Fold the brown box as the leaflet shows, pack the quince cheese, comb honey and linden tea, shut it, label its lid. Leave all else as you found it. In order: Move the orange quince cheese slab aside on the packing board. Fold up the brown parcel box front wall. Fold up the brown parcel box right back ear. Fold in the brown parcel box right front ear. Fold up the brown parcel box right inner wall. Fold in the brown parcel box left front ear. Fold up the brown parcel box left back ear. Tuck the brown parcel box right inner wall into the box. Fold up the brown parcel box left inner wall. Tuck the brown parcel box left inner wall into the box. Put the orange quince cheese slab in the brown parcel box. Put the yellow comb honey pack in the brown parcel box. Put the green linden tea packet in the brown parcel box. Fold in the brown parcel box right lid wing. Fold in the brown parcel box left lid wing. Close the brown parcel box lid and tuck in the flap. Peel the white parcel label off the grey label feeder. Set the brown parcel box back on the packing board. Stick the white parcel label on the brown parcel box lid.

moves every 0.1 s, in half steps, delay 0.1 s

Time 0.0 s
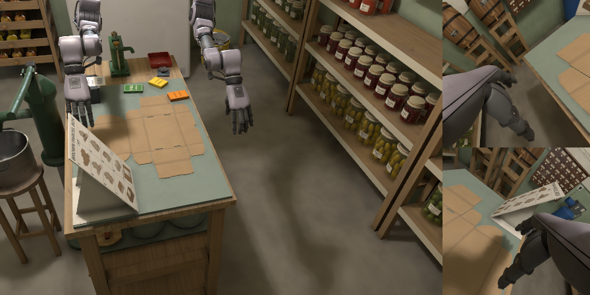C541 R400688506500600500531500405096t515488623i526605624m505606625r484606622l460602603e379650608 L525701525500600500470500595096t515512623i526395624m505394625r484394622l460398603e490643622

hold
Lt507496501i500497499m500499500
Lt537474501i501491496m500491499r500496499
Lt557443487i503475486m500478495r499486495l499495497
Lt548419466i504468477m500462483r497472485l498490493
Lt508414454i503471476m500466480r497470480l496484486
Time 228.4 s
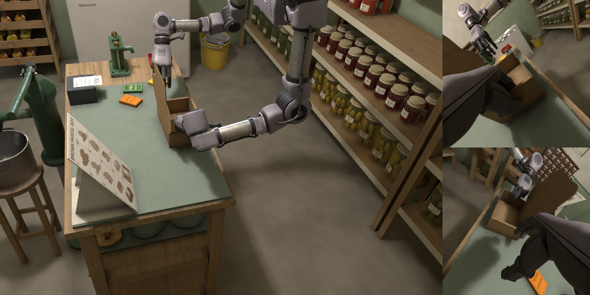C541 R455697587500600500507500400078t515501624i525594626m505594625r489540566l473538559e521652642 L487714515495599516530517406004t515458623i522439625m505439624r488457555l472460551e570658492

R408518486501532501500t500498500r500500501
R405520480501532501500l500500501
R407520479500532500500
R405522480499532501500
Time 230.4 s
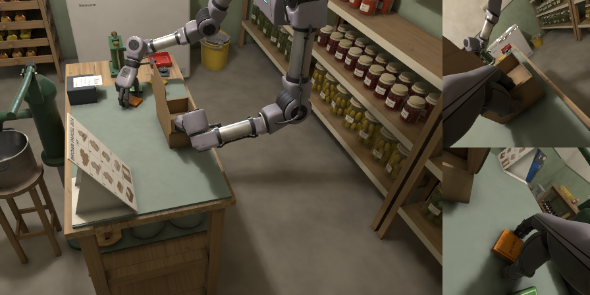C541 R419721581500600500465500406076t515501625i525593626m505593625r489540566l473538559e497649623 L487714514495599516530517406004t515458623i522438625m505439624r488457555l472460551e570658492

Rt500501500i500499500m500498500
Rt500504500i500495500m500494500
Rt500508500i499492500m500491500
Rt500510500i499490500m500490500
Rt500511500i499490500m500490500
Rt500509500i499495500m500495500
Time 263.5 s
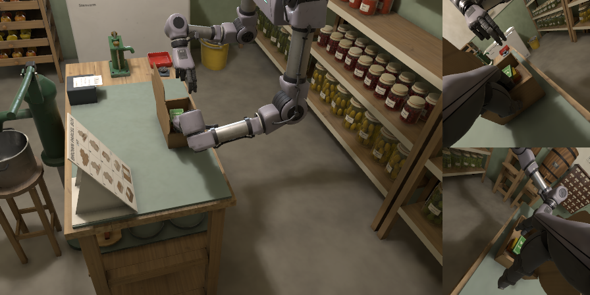C541 R480690571500600500536500407096t515488623i526606624m505606626r489540566l473537559e536657628 L486714514496599516526516405005t515459623i522439625m505440624r488457555l472460551e567658492

hold
hold
L499500499
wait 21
R464500518 L500506500
R429502536497500500500 L501512501
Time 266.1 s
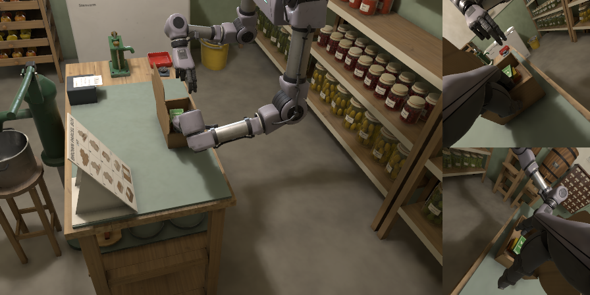C541 R480690571500600500536500407096t515488623i526606624m505606626r489540566l473537559e536657628 L486714514496599516526516405005t515459623i522439625m505440624r488457555l472460551e567658491

R413500548492502497500 L501518501
R429502550483504494500 L504522501
R437502556476504493500 L504524501t501484493i499507497m500505498
R443502559472506491500
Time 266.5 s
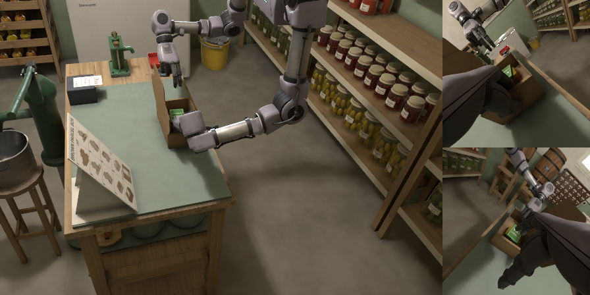C541 R464691581503600491535491407096t515488623i526606624m505606626r489540566l473537559e522654637 L485715514495598516525517405004t516459623i522439625m505440623r488457555l472460551e567658492

R446504556469506491500
R444504552469506491500
R435506533475504491500
R425508512480502494500
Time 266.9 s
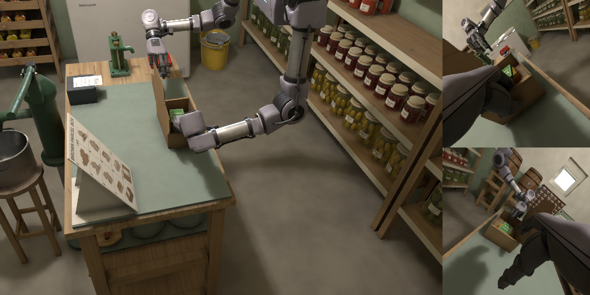C541 R452691591510595469529467410096t515488623i526606624m505606626r489540566l473537559e513649644 L485715514494598516525517405004t516458623i522439624m505439623r488457555l472460551e567658492

R417512486484502496500
R418514471487500496500
R451518444489500497500
R487520429493500499500
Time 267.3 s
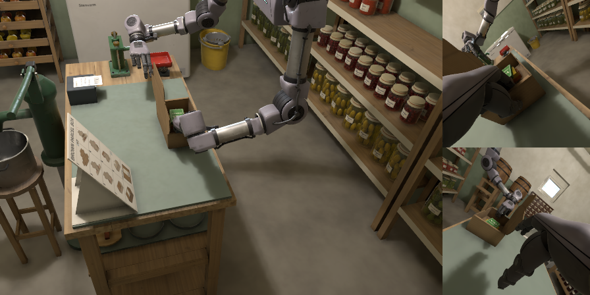C541 R435693586514589457527455415096t515488623i526606624m505606626r489540566l473537559e495645635 L485715514494599516525517405004t516458623i522439624m505439623r488457555l472460551e567658492

R508516448
R503504483500500500500
hold
hold
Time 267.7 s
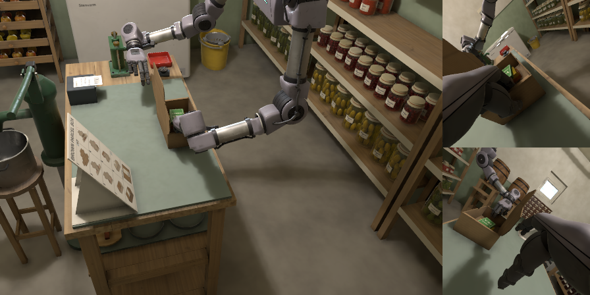C541 R435696577514588455527453416096t515488623i526606624m505606626r489540566l473537559e493646627 L485715514494599516525517405004t516458623i522438624m505439624r488457555l472460551e567658492

hold
hold
R501500504
hold
R501500504
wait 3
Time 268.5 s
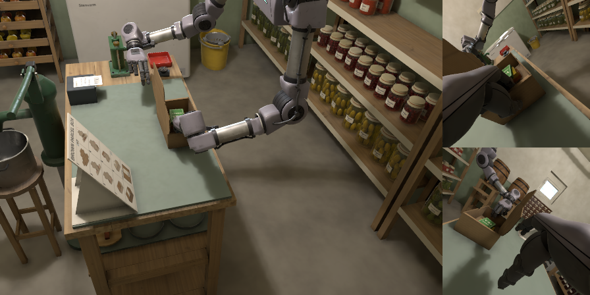C541 R435696578514588455527453416096t515488623i526606624m505606626r489540566l473537559e493646628 L485715514494599516525517405004t516458623i522438624m505439624r488457555l472460551e567658492

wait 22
R527504516492500497500
R553510529484500496500
R570516529484500496500
R569514516
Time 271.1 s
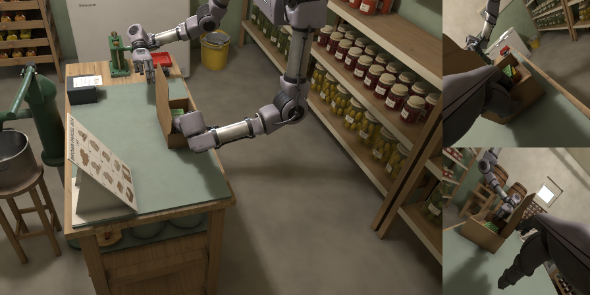C541 R442697581516585449526447419096t515488623i526606624m505606626r489540566l473537559e497647630 L485715514494598516525517405004t516458623i522438624m505439624r488457555l472460551e567658492

R569512499496498499500
R564508485
R554502464
R540496450
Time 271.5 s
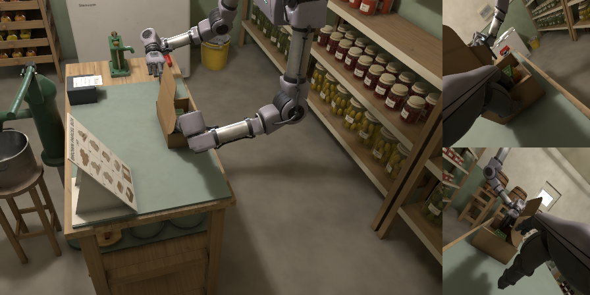C541 R455699580517583447526444421096t515488623i526605624m505606626r489540566l473537559e510652634 L485715514494599516525517405004t516458623i522438624m505439624r488457555l472460551e567658492

R516490439
R495486438
R477488439
R468494444m500504499
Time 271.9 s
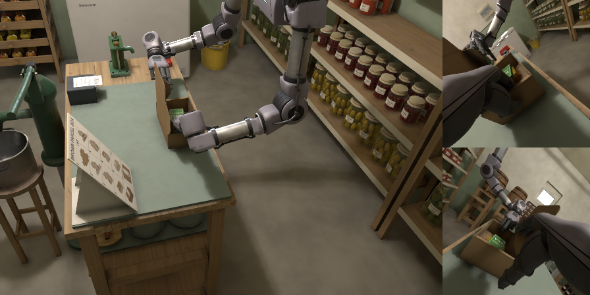C541 R458696567517583447526444421096t515488623i526605624m505603626r489540566l473537559e514654629 L485715514494599516525517405004t516458623i522438624m505439623r488457555l472460551e567658492

R464498457
R465502467m500505499
R478502483
hold
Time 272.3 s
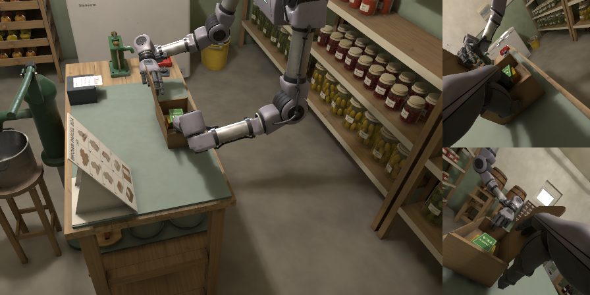C541 R451696558517583447526444421096t515488623i526605624m505606625r489540566l473537559e507654620 L485715514494598516525517405004t516458622i522438624m505439624r488457555l472460551e567658492

R500502500r500500501
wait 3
Rr500501500
R504500504
R520500520
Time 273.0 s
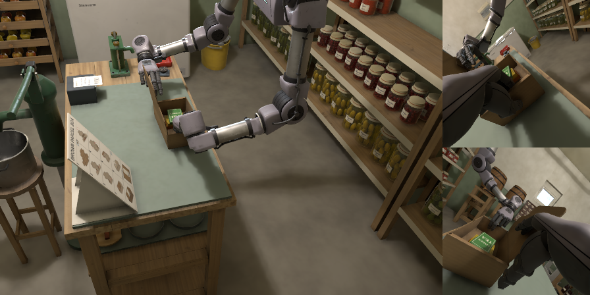C541 R450696558517583447526444421096t515488623i526605624m505607625r489540566l473537559e506653619 L485715514494598516525517405004t516458622i522438624m505439624r488457555l472460551e567658492

R536500537m500501500
R540500547
R533500548
R522502548m500499500
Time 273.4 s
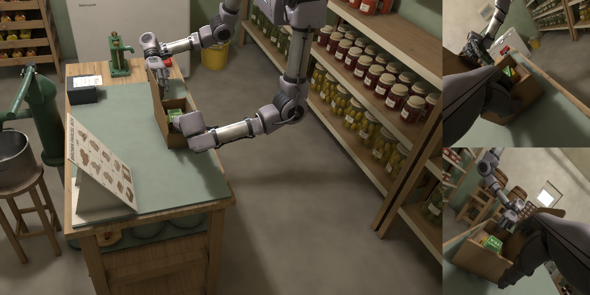C541 R456696565517583447526444421096t515488623i526605624m505608625r489541566l473537559e512655625 L485715514494598516525517405004t516458622i522438624m505439624r488457555l472460551e567658492

R511506548r500499500
R498504541m500499500
R491502537
R485502534m500499500
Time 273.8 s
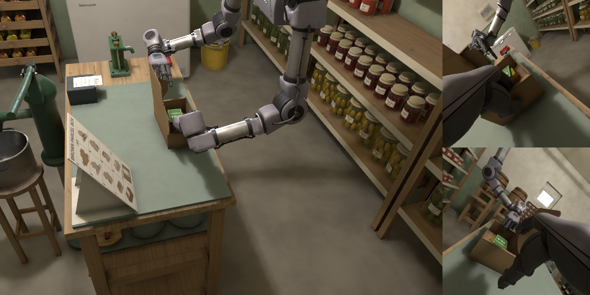C541 R458697575517583447526444421096t515488623i526605624m505607625r489540566l473537559e514654632 L485715514494598516525517405004t516458622i522438624m505439624r488457555l472460551e567658492

R486502528
R491500517
hold
hold
